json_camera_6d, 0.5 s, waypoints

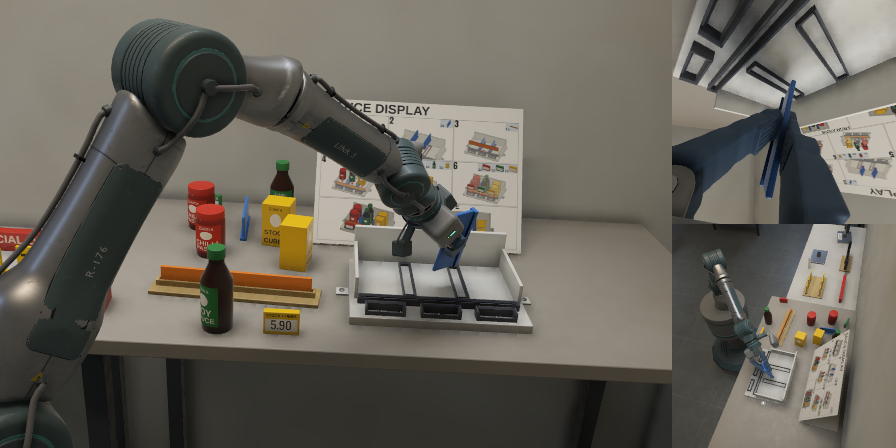R 192 33 1182, 42 42 80, -55 -58 60, 5. Base. Camera 581, 5 -92 -38
{"arm": {"position": [0.192, 0.033, 1.182], "rotation": [-0.717, 0.697, 0.013, -0.555, -0.581, 0.595], "gripper": 0.005}, "base": [0.000, 0.000, 0.000]}

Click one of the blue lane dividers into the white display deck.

{"arm": {"position": [0.197, 0.031, 1.186], "rotation": [-0.838, 0.486, 0.247, -0.235, -0.731, 0.641], "gripper": 0.000}, "base": [0.000, 0.000, 0.000]}
